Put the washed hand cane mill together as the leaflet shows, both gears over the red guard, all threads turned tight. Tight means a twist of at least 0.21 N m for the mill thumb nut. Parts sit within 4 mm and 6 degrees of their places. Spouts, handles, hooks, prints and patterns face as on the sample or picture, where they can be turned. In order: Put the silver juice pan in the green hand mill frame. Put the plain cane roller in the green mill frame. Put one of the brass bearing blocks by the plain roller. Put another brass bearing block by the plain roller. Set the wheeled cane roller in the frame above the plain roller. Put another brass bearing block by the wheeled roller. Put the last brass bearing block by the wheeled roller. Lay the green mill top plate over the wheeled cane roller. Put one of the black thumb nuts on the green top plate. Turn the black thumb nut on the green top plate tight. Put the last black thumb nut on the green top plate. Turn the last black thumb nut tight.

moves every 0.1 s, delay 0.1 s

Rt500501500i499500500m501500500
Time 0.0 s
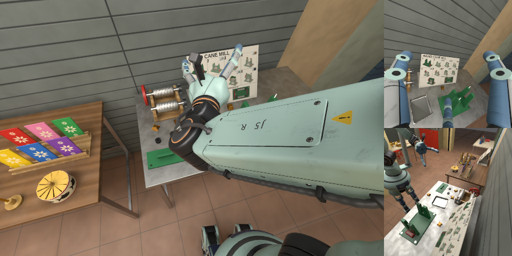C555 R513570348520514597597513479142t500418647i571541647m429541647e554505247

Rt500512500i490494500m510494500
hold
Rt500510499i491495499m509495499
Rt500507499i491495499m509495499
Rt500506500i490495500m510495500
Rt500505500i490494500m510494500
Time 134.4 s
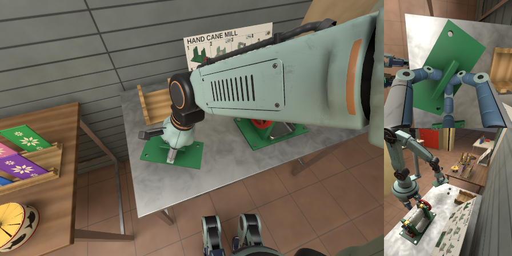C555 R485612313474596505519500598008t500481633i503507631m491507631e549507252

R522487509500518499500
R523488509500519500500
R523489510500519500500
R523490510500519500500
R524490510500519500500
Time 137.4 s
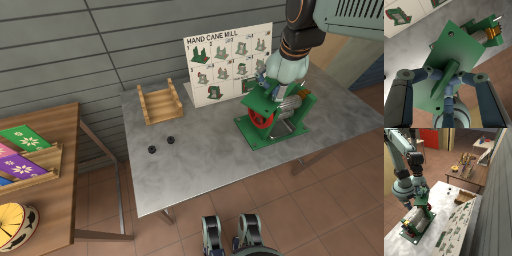C555 R562585348517597519573501431008t500481633i503507631m491507631e550506251

R524493511500519500500
R525494511500519500500
R530496513500518499500
R534499515500517499500
R532508514500513500500
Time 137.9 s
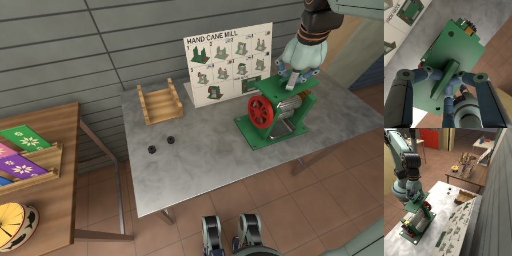C555 R577583354523597511545500410008t500481633i503506631m491507631e552510263

R525517511500509500500
R514518506
R505515502
R500508500
R500503500501500500500
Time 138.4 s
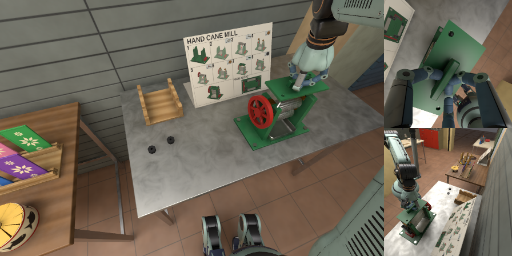C555 R586591358524597508534499406008t500481633i503506631m491507631e554513269

hold
hold
hold
R500501500499498500500
R500503501498495500500
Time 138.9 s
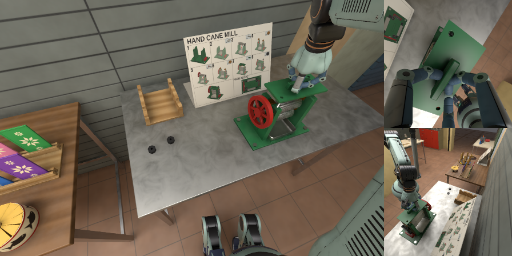C555 R586592358524597509534500406008t500481633i503506631m491507631e554513269

hold
R500499500
hold
hold
hold
R500500500
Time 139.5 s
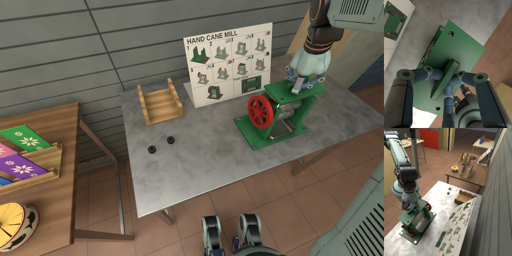C555 R587593359524597508538498408008t500481633i503506631m491507631e554513270

R500503500
R499504499
R499503499t500519487i483482477
R500503500
R500503500
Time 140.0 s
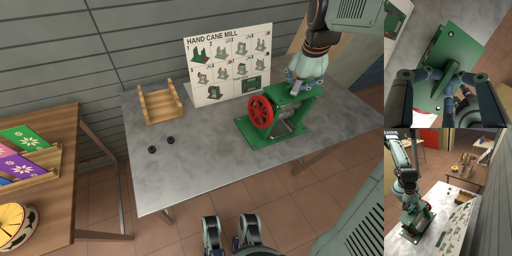C555 R587596359524597508538498408008t500481633i503506631m491506631e555513271

R500503500
R500503500
R500504500
R500504500
R499503500
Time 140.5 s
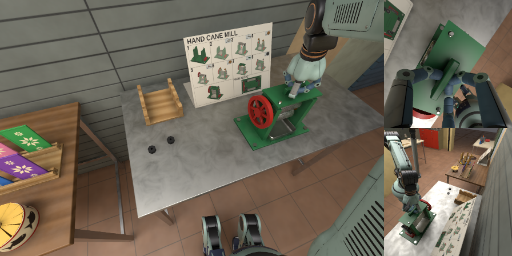C555 R587598359524597508538498408008t500481633i503506631m491506631e555513271

R499504500
R500504500
R500503500
R500501500
hold
hold
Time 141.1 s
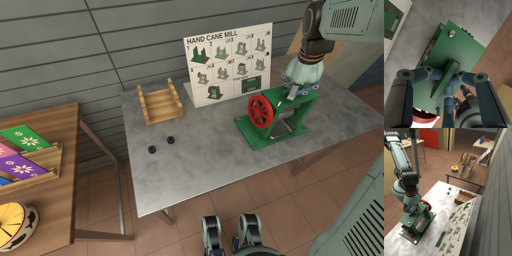C555 R587600359524597508538498408008t500481633i503506631m491506631e555514272

R500499500
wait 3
R500498500
hold
hold
Ri484482477m516488482
R500500500t500514491i488487484m512492488
R500501500t500504498i497495496m503497497
R500502500t500499500i503500500m497501500
Rt500496500i505502500m495502500
Rt500495500i508503501m493503501
Rt500490501i518507501m490505502
Rt500496499i516505501
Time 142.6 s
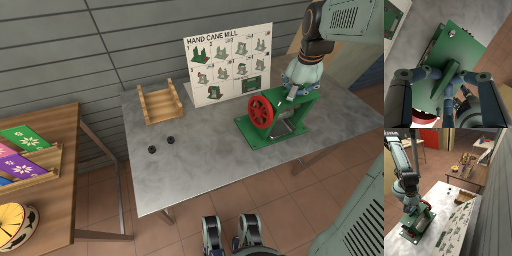C555 R587601359524597508538499408020t500476633i509509631m486509631e555514272

Rt500501499i510503501m494502501
Rt500504499i503500501m495502502
hold
hold
Ri499500500m497502503
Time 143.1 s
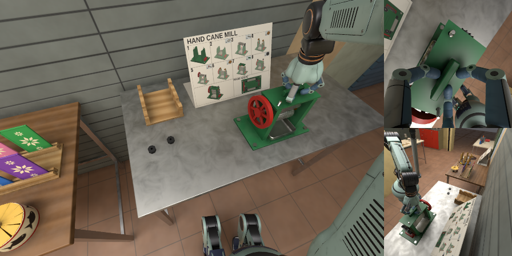C555 R587600359524597508538499408031t500476632i521512633m480511632e555514272

Rm496502503
hold
Rm496502503
R499499500
R499489500
R500480500m496502503
R500477499m501500500
R500479500m502499498
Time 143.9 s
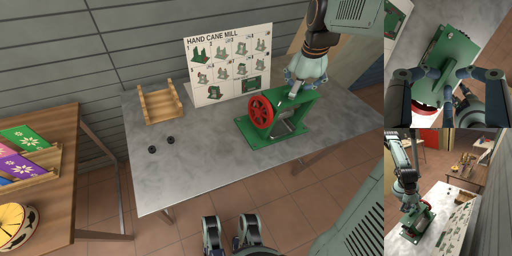C555 R587593359524597508538499408034t500476632i521512633m477514635e554513270

R500488500
hold
R500500500
hold
Rt500500501i501500501
Rt500492507i507504507m494504507
Rt500475515i523513515m477513515
Rt500455514i537521514m463521515
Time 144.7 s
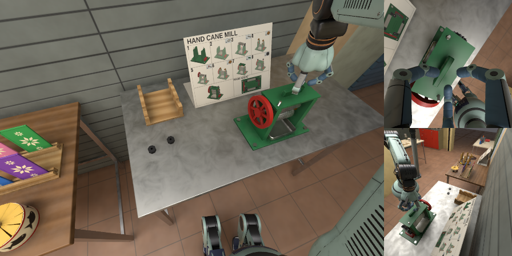C555 R587590359524597508538499408053t500465641i530517641m470517641e554513269

Rt500455506i540523506m460523506
Rt500470499i528516499m472516499
Rt500486497
hold
hold
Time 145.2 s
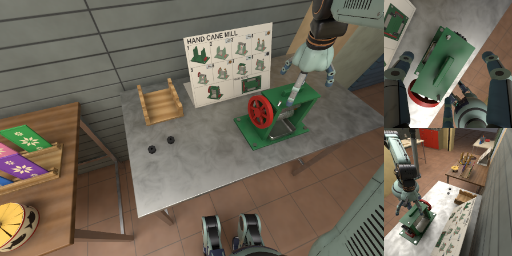C555 R587590359524597508538499408142t500419647i570541647m430541647e554513269

R495489499499499500500t500506500i495497499m506497499
R487480497499497500500t500514500i490494500m510494500
R471483493498492500500i491494500m509495500
R458493489496486500500t500508500i491494500m509495500
R452503488494479501500t500505500i491495500m509495500
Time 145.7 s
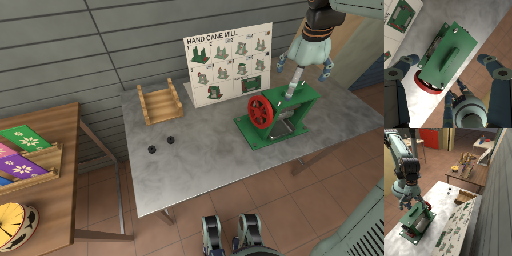C555 R575584356523597508549495413120t500433647i559534647m441534647e552511265

R451511488493474501500t500504500i491495500m509495500
R451516489493471501500t500505500i490495500m509495500
R450518488493470502500t500507500i491495500m509495500
R450518488493470502500t500508500i490495500m509495500
R450519489493470502500t500508500i490494500m509494500
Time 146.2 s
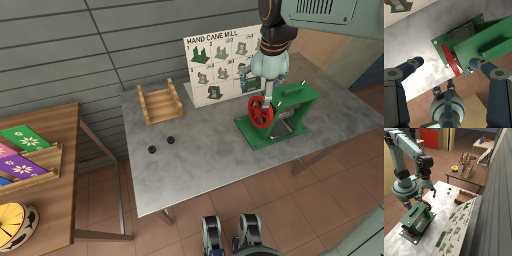C555 R547592349518598506587487452092t500442647i545526647m455526647e549509261

R452519489493470502500t500508500i490494500m510494500
R451519488494470503500t500508500i490494500m510494500
R451518489495470503500t500508500i489494500m511494500
R451518488495470503500t500511500i495497500m505497500
R451518489495470503500t500512499i495497499m505497499
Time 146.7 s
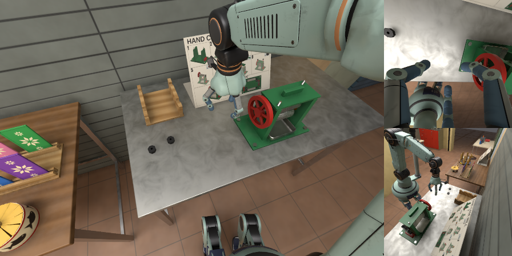C555 R520602342512599504599488508061t500456647i530518647m469518647e545510264

R452518489496471503500t500512500
R451519488496470503500t500506499i489493497m511493497
R451518488496470503500t500503500i499499500m502499500
R450518489497469503500t500509498i491495497m510495497
R451518489497470503500t500502500i504503501m497502501
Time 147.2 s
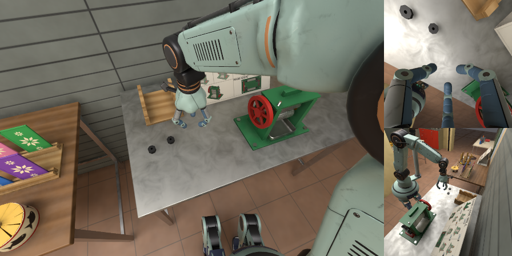C555 R493612336506600502579494562041t500469646i523513645m476514645e537514270

R451519489498470503500
R451520489498471503500
R452520489498474504500
R455522489499479503500
R462523491500486502500
